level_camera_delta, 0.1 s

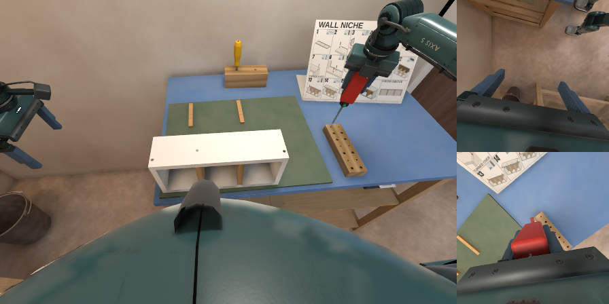R 385 394 536, 8 98 18, 91 0 -41, 42. L -444 392 311, 1 100 1, 9 1 -100, 110. Base. Head -6 54. Camera 1401, 0 81 59, 100 0 0

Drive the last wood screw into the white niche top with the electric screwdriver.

R499507499500500500490 L500500500 B500500500 E500500
